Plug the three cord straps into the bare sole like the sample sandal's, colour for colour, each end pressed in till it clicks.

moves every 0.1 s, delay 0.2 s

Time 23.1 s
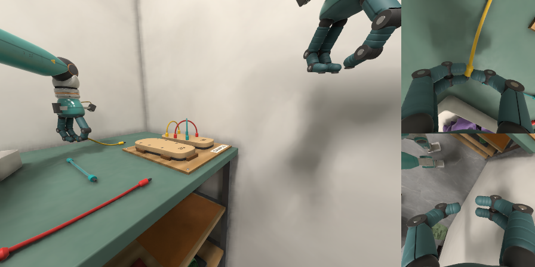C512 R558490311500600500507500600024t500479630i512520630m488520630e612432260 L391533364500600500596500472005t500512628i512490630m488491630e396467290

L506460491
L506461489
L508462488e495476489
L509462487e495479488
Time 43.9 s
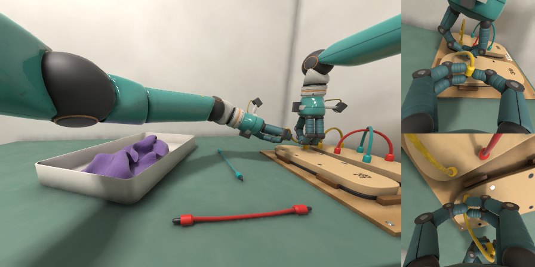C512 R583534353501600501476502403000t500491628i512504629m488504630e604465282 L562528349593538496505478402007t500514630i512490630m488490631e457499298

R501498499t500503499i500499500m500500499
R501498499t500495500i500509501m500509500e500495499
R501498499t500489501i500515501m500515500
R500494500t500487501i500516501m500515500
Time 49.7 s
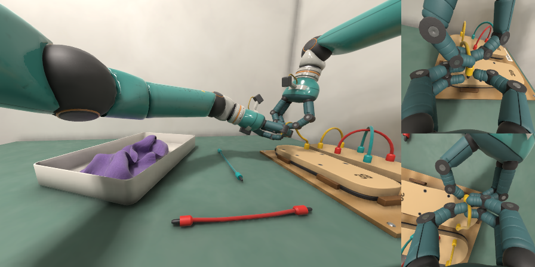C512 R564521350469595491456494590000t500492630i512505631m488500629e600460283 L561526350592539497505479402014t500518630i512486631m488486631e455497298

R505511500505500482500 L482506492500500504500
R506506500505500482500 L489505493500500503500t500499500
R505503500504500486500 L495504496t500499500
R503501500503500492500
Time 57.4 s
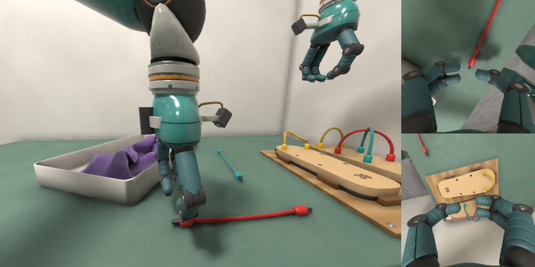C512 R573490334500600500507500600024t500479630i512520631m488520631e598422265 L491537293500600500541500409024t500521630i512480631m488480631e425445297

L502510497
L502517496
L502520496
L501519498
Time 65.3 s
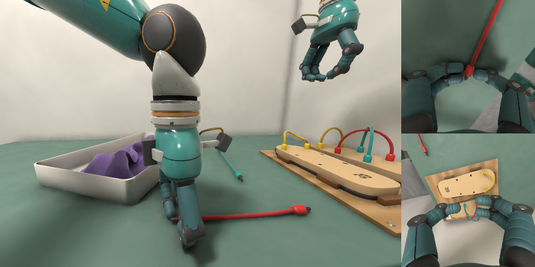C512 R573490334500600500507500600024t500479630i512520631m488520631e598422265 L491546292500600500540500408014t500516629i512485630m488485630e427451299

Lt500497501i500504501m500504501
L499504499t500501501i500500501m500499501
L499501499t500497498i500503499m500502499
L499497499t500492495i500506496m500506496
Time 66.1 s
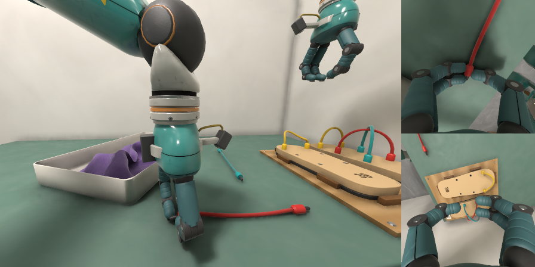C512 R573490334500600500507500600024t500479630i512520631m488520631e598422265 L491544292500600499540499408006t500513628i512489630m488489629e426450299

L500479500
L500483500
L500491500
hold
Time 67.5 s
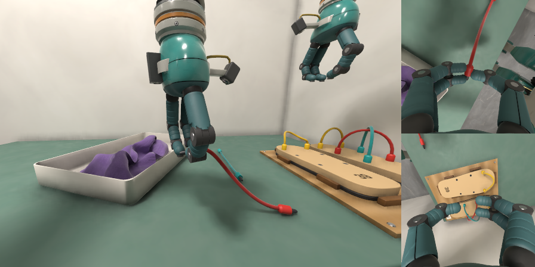C512 R573490334500600500507500600024t500479630i512520631m488520631e598422265 L496519297506600501536498407005t500512628i512490630m488490629e421438293

L526472530501506485500e496506502
R498499501500500501500 L530479534502506483500
R492501504500500507500e506509503 L532487537501507480500
R485501507501500514500e512516504 L532490537501507478500
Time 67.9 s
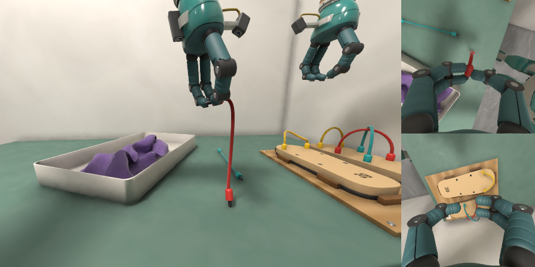C512 R573489334500600500507500600024t500479630i512520631m488520631e598422265 L506503308523597501528495404005t500512628i512490630m488490629e420436292

R482501509501500517500e513519505 L530495536501505476500
R481500509501500517500e511519506 L529498533500504474500
R480501508501500517500 L527502531499504473500
R480501509501500517500 L525504530499504473500
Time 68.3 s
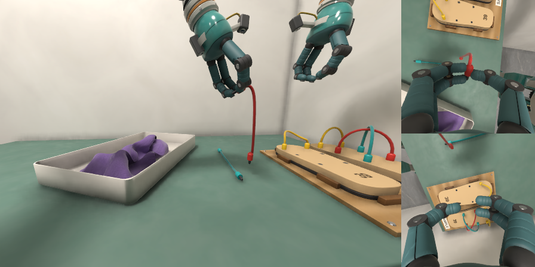C512 R567489337484599501507500600024t500479630i512520631m488520631e602427266 L520498323552585499516489402005t500512628i512490630m488490629e420447297

R477501510501500517500 L524504528500503473500
R474503510501500515500 L522505526499502473500
R470505511501500511500 L519506522499501473500
R469506511500500506500 L515507519499499474500
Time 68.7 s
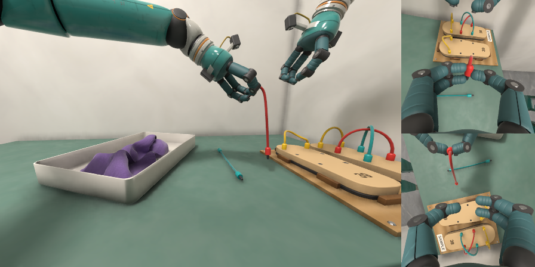C512 R558490341460592502507500600024t500479630i512520631m488520631e605434269 L532498336581559495505484401005t500512628i512490630m488490629e421468301

R474506508e489508514 L511506514499499479500
R482504505 L507504509499499486500
R493502502 L504501504
L501501501500500498500
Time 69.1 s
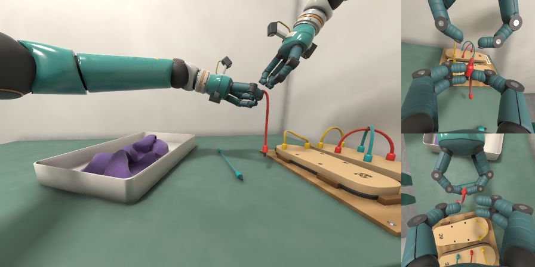C512 R545492345451587503507501600024t500479630i512520631m488520631e601438274 L539501345596527494499481402005t500512628i512490630m488490629e427491300

L500500499
R500500500
hold
hold
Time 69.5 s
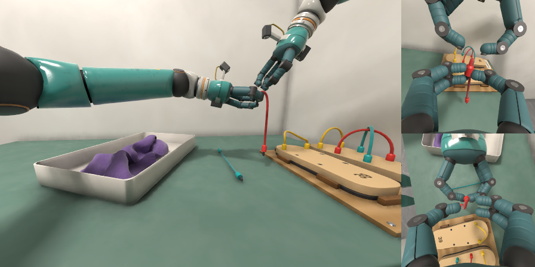C512 R543492346451587503507500600024t500479630i512520631m488520631e600439276 L540501346598521494498481402005t500512628i512490630m488490629e428495300

hold
hold
hold
R501502499497509499500
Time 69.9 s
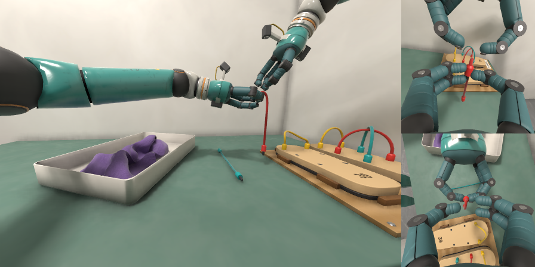C512 R543492346451587503507500600024t500479630i512520631m488520631e600439275 L540501346598521494498481402005t500512628i512490630m488490629e428495300

R501505498493517498500t500504500i500496500m500496500
R499508498493518498500t500505500i500495500m500495500 Lt500490495i500510494
R497510499494514498500i500495500m500495500
R497509500496508499500t500503500i500495500m500495500
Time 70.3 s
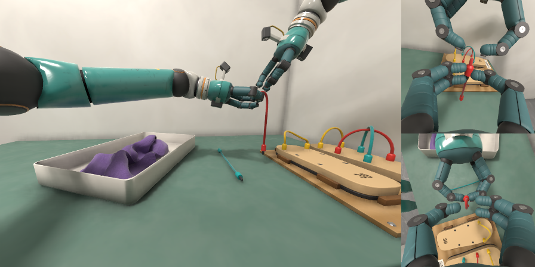C512 R543493346452588505519505598022t500480630i512520631m488519631e601438275 L540501346598521494498481402005t500512628i512490630m488490629e428495300

R497506500499503500500t500503500i500495500m500495500
R498503500t500503500i500495500m500495500
Rt500504500i500495500m500495500
Rt500504500i500495500m500495500
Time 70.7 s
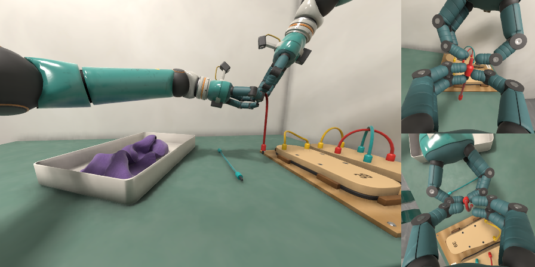C512 R542497345454589506533510594012t500485630i512513631m488513631e600437275 L540501346598521494498481402005t500512628i512490630m488490630e428495300

Rt500504500i500495500m500495500
Rt500505499i500495500m500495500
Rt500505499i500495500m500495500
Rt500505499i500495500m500494500
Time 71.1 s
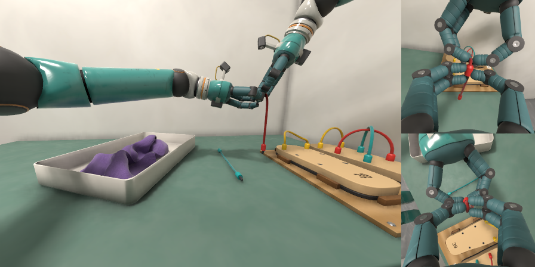C512 R542497345454589506533510594002t500489630i512508631m488508631e600437275 L540501346598521494498481402005t500512628i512490630m488490630e428495300

Rt500500499i500494500m500494499
Rt500504497i500497498m500497497
Rt500507495i500495496m500495496
Rt500511494i500494495m500493495
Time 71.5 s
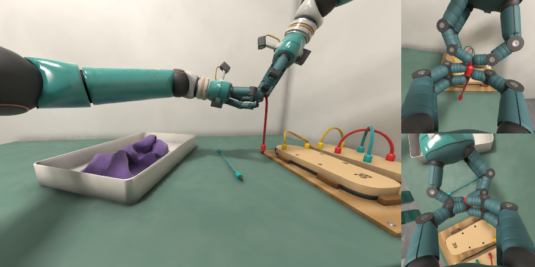C512 R542497345454589506533510594000t500489632i512504632m488505633e600437275 L540501346598521494498481402005t500512628i512490630m488490630e428495300

hold
hold
hold
hold
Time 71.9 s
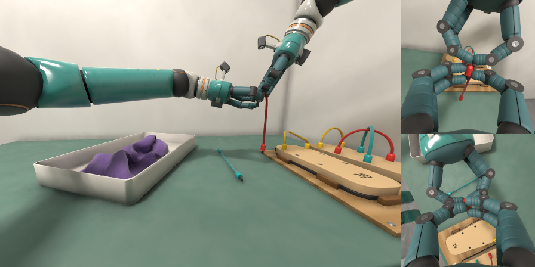C512 R542497345454589506532510594000t500490631i512503631m488505631e600437275 L540501346598521494498481402005t500512628i512490630m488490630e428495300

hold
Lt500494498i500506497m500505498
Lt500499500i500501500m500501500
L499500500t500501500i500499500m500499500
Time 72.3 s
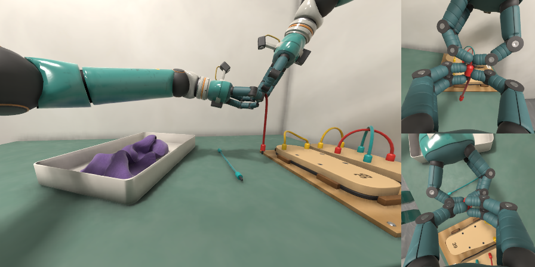C512 R542497345454589506532510594000t500490631i512503631m488505631e600437275 L540501346598521494498481402005t500512628i512490630m488490630e428495300

R500498500500498500500 L498499500t500502499i500497499m500497499
R497486500501491497500 L491499500t500504499i500497499m500496499
R495473499503481494500e480488507 L484500501t500507500i500492500m500492500
R493469498504472490500 L485508501t500507501i500492501m500492501
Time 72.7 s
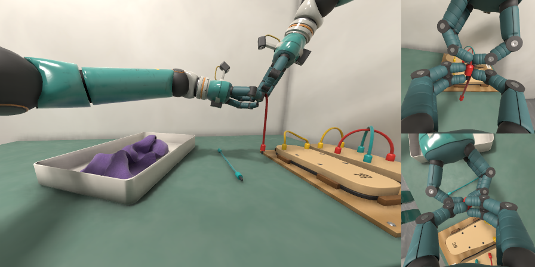C512 R542497345454589506532510594000t500490631i512503631m488505631e600438275 L540501346598521494498481402009t500514629i512488630m488488630e428495300

R492472498505465487500 L491516501
R495476498505463486500 L497521500499500500500
R498477497505463485500 L500520500
R499478496507463485500e473488502 L501517500
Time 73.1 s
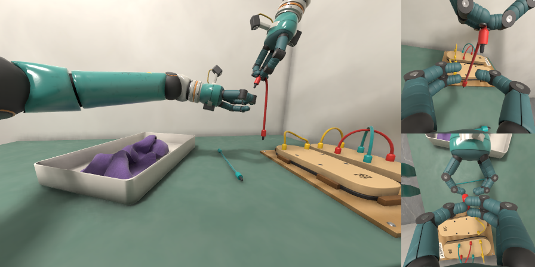C512 R540485345467594495494503600000t500491631i512503631m488505631e589434279 L534504346598521494498481402023t500521629i512480630m488481630e424497298

R500480495509463487500e482485498 L500510500m500499500
R502484496509463490500e492487495 L500505500
R502488496507462493500e498491495
R503492496505461495500e504496495
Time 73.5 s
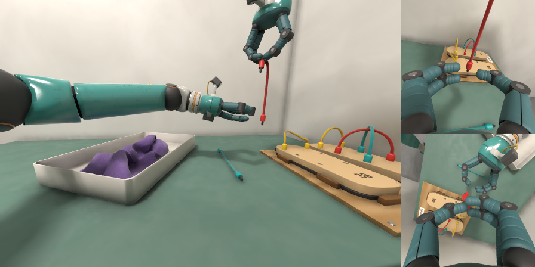C512 R540476343490599493443500582000t500491631i512503631m488505631e578429281 L534511346598521494498480402025t500522630i512479631m488480630e425501297

R504495497504460497500e507499497
R505498498502459499500e508502498
R506499498500460500500e508504499
R506501499500460500500e507505501
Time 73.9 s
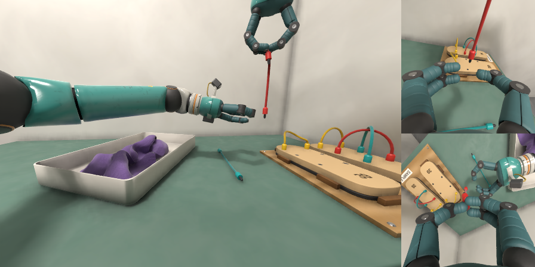C512 R541472342500600500407500537000t500491631i512503631m488505631e579427279 L534512346598521494498480402026t500522630i512479631m488479630e425502297

R505500500500460500500e506505501
R505500501500459500500e504505502
R505500502500459499500e503506502
R505500502500460499500e502505502
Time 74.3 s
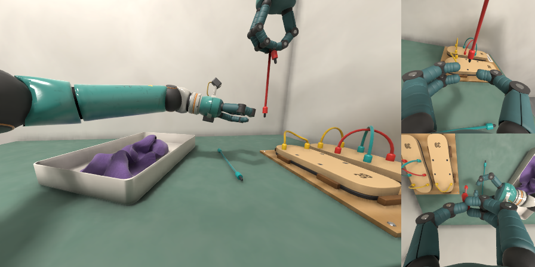C512 R544472341500600500402500478000t500491631i512503631m488505631e582428279 L534511346598521494498480402026t500522630i512479631m488479630e425501297

R505500503500462500500e502505502
R504500502500469500500e502504502
R502500502500479500500e501503501
R500500501500490500500
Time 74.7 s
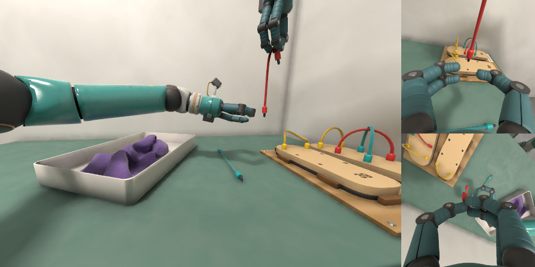C512 R546472342500600500431500428000t500491631i512503631m488505631e583430280 L534511346598521494498480402026t500522630i512479631m488479630e425501297

R500502500500497500500
hold
R500499500
hold
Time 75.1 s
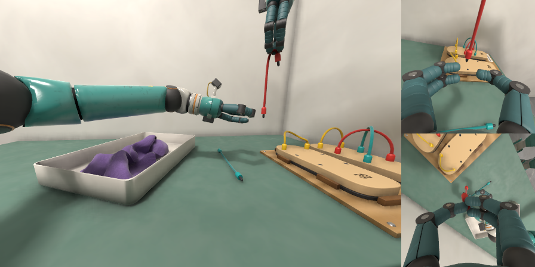C512 R547472343500600500447500415000t500491631i512503631m488505631e584431281 L534512346598521494498480402026t500522630i512479631m488479630e425501297

hold
hold
hold
L501499500499500499500
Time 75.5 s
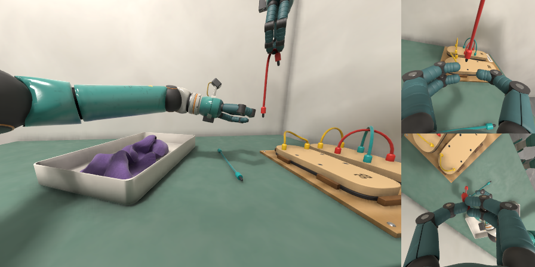C512 R547472343500600500446500416000t500491631i512503631m488505631e584431280 L534512346598521494498480402026t500522630i512479631m488479630e425501297

L506496501493500499500
L513493502488499498500
L519494501490499498500e516495504
L521499500494499499500
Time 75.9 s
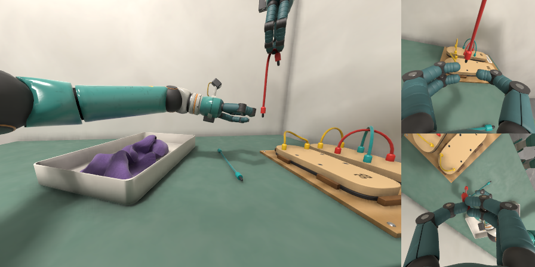C512 R546472343500600500446500416000t500491631i512503631m488505631e584431281 L535511346598520493498476403026t500522630i512479631m488479630e426501297

L516500499
L509502499
L504501500
hold
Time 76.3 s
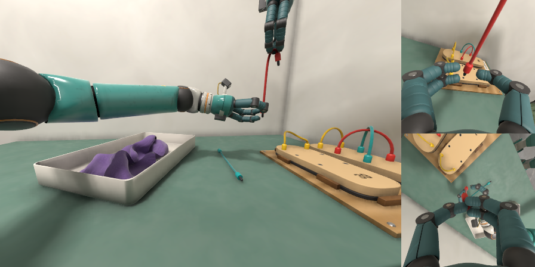C512 R547472343500600500446500416000t500491631i512503631m488505631e584431280 L543509346598517492498466406026t500522630i512479631m488479630e433500299

hold
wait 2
R500501500 Lt500495500i500505500m500508500
Lm500510500
Lt500495500i500505500m500505500
